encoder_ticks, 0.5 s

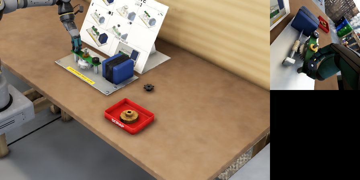R joints -60 66 -71 75 26 88 104, 501 76 78, 1 1 -100, -32 -95 -1, 22, tips 9 21 104, 21 55 105, 5 56 105. Torso joints 536. Base. Camera -466 -1299 1058, 56 58 -58, 73 -68 2
1369,2797,1236,2897,2340,3044,3237,22,9,21,104,21,55,105,5,56,105,536,0,0,2048

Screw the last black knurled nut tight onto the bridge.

1539,2855,1270,2678,2446,3299,3538,5,18,39,99,19,46,103,5,49,103,536,0,0,2048
